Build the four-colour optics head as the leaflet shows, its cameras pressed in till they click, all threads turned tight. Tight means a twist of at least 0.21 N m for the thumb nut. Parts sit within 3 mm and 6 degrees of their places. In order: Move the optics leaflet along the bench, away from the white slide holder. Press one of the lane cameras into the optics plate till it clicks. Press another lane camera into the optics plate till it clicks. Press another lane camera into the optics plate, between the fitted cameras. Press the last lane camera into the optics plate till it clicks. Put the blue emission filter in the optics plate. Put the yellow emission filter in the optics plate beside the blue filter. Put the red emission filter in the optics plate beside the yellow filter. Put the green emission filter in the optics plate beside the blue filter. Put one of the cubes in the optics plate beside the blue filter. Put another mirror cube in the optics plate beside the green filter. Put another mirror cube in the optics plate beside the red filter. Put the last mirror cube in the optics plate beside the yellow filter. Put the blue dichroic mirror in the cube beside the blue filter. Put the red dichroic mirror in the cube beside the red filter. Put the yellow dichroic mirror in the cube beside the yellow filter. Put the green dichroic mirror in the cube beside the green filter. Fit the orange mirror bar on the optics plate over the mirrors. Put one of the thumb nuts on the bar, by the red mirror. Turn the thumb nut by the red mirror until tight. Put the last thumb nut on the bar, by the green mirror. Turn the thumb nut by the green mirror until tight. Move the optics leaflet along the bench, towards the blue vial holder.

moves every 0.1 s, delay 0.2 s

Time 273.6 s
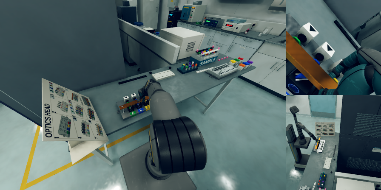C546 R499625360503600501454501589010t514522604i514553605m505538553e517549265

hold
Rt501509498i500493498
R500501501t499500500i500499500
Rt500499500i500501500
Rt500498500i500502500
Rt500498500i500502500
Rt500498500i500503500
Rt500495500i500506500m500499503
Rt500497500m500500505
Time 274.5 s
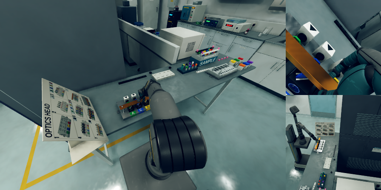C546 R499625360503600501453501589015t513519605i514556605m505538553e517549266

Ri499504500m500500505
Rt499499500i499502500m500500505
R500495500m500500504
R500486500i500501500m500499504
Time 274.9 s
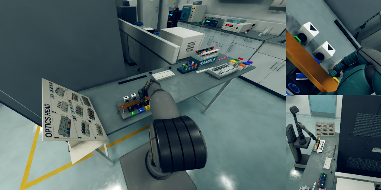C546 R499625360503600501453501589020t513516605i513562605m505537558e517549266

R498481507500501500500
R494480518500503500500
R488487533499505501500
R481494547499506501500
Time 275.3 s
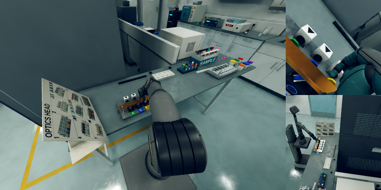C546 R499621361503600501454501589021t513516605i513563605m505536562e516549266

R477500557500507501500t500497500i500503500
R475504562501508501500
R473506564501509502500
R473508564501509502500
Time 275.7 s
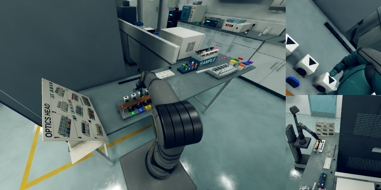C546 R492619378503600499461502592024t512514605i513565605m505536562e522549283

R473509565501509501500
R474511564501509501500
R474512563501509501500
R474512562501508501500
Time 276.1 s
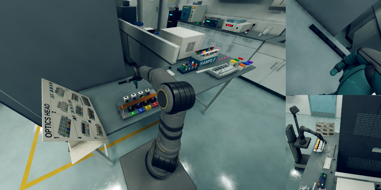C546 R484621396501600499470502595025t512513605i513566605m505536562e524556306

R476510556502507500500
R480508546502506500500
R486506532
R493503517501502500500
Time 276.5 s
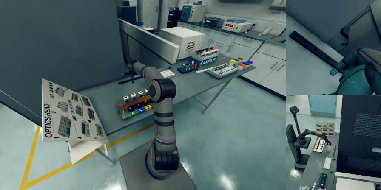C546 R475625418500600499480501598025t512513605i513566605m505536562e517570323

R497501507
hold
hold
R500500500
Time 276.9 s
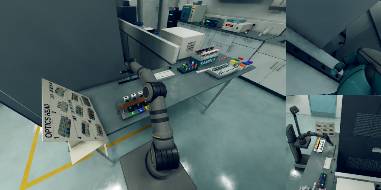C546 R473626422500600499481501598025t512513605i513566605m505536562e514575326

hold
B501496500
B502488500
B503479500
B504471499
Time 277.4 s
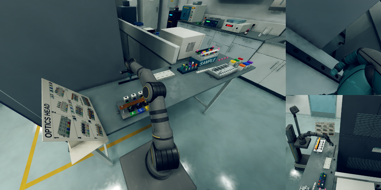C546 R473626422500600500481500598025t512513605i513566605m505536562e514575327

B506464499
B507456499
B508449499
B508443499
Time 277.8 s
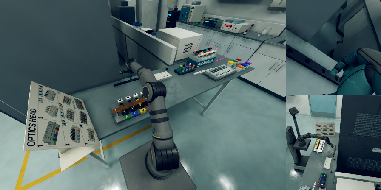C546 R473626422500600500481500598025t512513605i513566605m505536562e512575325

B509439499
B510434499
B511431499
B511428499
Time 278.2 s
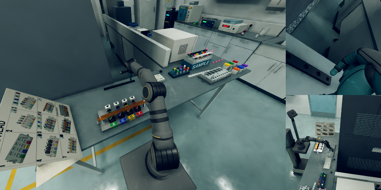C546 R473626422500600500481500598025t512513605i513566605m505536562e514575326

B511427499
B511427499
B511428499
B511430499
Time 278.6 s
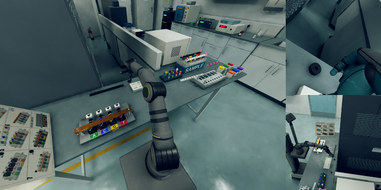C546 R473626422500600500481500598025t512513605i513566605m505536562e514575326

B511433499
B510436498
B509441499
B508447499
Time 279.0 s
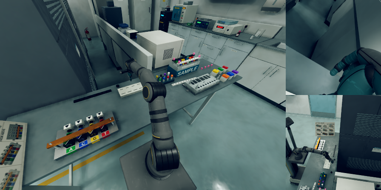C546 R473626422500600499481500598025t512513605i513566605m505536562e511575324

B507454499
B506461499
B505469500
B504477500
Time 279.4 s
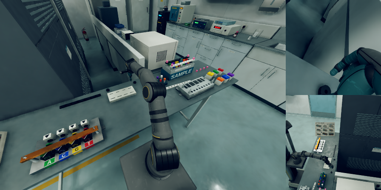C546 R473626422500600499481501598025t512513605i513566605m505536562e513575326

B502485500
hold
hold
hold
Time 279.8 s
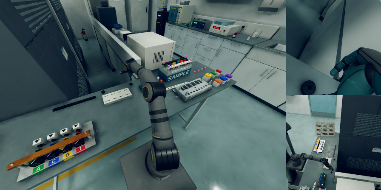C546 R472626422500600499481500598025t512513605i513566605m505536562e513575326

hold
hold
hold
hold
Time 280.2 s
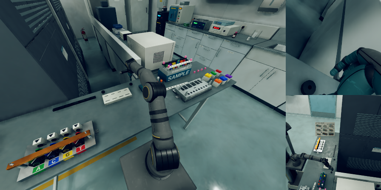C546 R473626422500600500481500598025t512513605i513566605m505536562e514575326

R499507502
R498515504
R497526506
R497533506
R498533505
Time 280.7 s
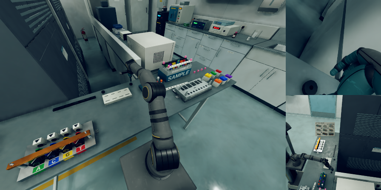C546 R472631423500600499481501598025t512513605i513566605m505536562e513576327

R499529503501500500500t500504500i500497500
R500523501t500506500i500495500
R501519500
R501512500t500505500i500495500
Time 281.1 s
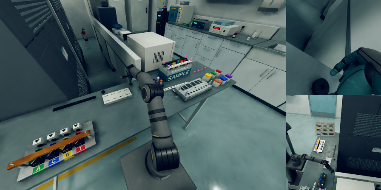C546 R471640424500600500481500598022t513516605i513563605m505536562e512580329

Rt500505500i500495500
Ri500495500
Rt500501500i500499500
Rt501506498i501493498m500500499
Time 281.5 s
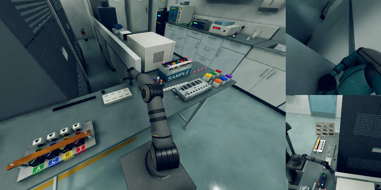C546 R472643424500600500481500598015t513520605i513559606m505536562e512580330

Rt501512496i501487496m500500497
Rt502516495i502484495
Rt501515496m500500497
R500494500t501515496i502485496m500500497
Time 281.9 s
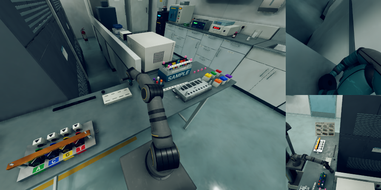C546 R472643424500600500481500598013t513521604i513557605m505536560e512580329

R500485500500499500500
R500471497500496500500m500500497
R499457492500492500500
R498449483500488500500
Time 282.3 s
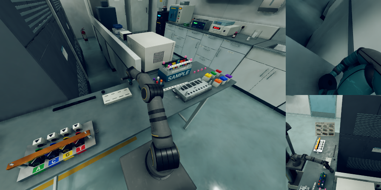C546 R471639424500600500480500598013t513521604i513557605m505536557e513579329

R496448471500486500500m500500498
R495454460500486500500
R494463451500486500500
R493473451499487499500m500501499
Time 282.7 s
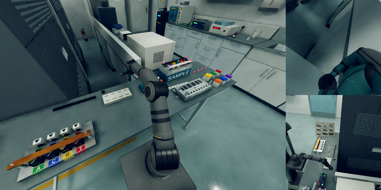C546 R470621414500600501465499594013t513521604i513557605m505537554e517569322

R494481457499489499500
R496488470
R498494483499496500500
hold
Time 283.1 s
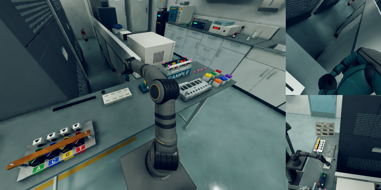C546 R469615401501600501454499589013t513521604i513557605m505537553e521560312

hold
hold
hold
B497504500
B491512500
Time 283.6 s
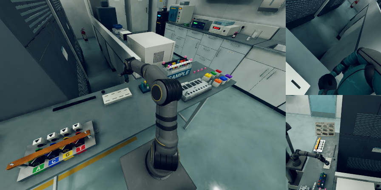C546 R468615400501600500453500588013t513521604i513557605m505537553e522559311

B483522501
B477531501
B472539502
B467545502
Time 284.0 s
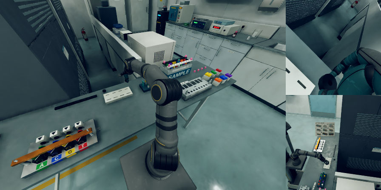C546 R468615400500600500453500588013t513521604i513557605m505537553e521559310

Rt499515496m500500499 B463550502
B460553502
B459555502
B459556502
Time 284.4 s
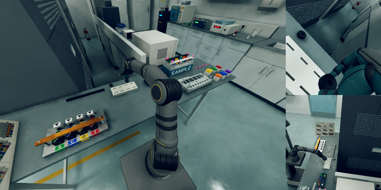C546 R468615400501600500453500588013t512521604i513557605m505537553e522559310

B460555502
B461551502
B465547502
B469541501
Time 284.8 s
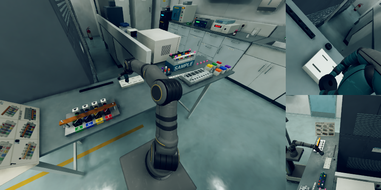C546 R468615400501600500453500588013t511521604i513557605m505537552e521559308

Rt502515496 B475534501
B481526501
B488517501
hold
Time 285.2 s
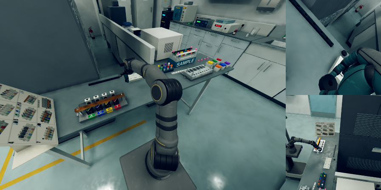C546 R469615400501600501453500588013t512521604i513557605m505537552e522559311

hold
hold
hold
hold
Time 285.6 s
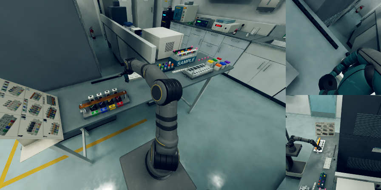C546 R469615400501600500453500588013t512521604i513557605m505537552e522559310

hold
hold
R499496492500497500500
R498492482500493500500
R495490466500488500500
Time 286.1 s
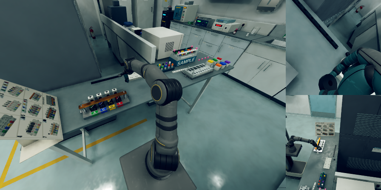C546 R468615400501600500453500588013t512521604i513557605m505537552e522559310

R493492454500484500500
R492497448500483500500
R493502450500483500500
R495510463500487500500
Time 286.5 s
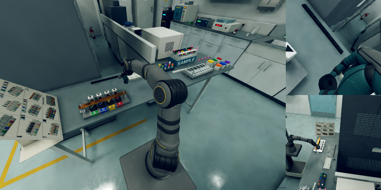C546 R466612387500600501440499580013t512521604i513557605m505537552e524553301

R497515478499491500500
R499513490499495500500
hold
hold
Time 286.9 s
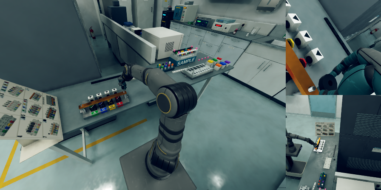C546 R465615377500600501431499572013t512521604i513557605m505537552e525551294

hold
hold
R500501500
R500502500500500501500
R500503500
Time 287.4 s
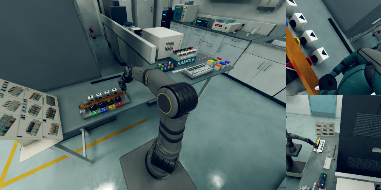C546 R465616376500600501430499571013t512521604i513557605m505537552e525551294

R500504500
R500504500
R500504500
R500504501t503515496
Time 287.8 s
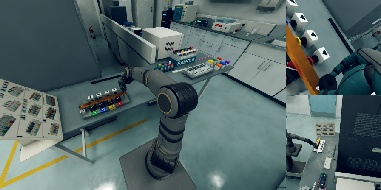C546 R465618376499600501430499571013t512521604i513557605m505537552e525551294

R500504501501500500500
R500504501
R500504500
R500504500
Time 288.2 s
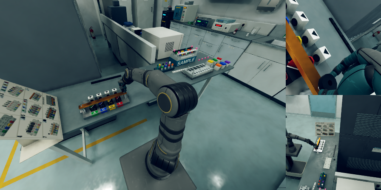C546 R465619376499600502430498571013t514521604i513557605m505537552e525551295

R500504500
R500503500
R500502500
hold
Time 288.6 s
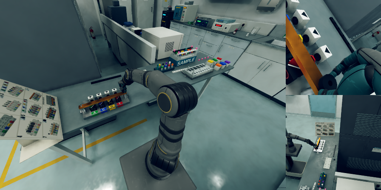C546 R465620376499600502430498571013t513521604i513557605m505537552e525551295

hold
R500502500499518500500t500515496
R500502500499536500500
R500502500499550501500
R500501500500555501500e477499490
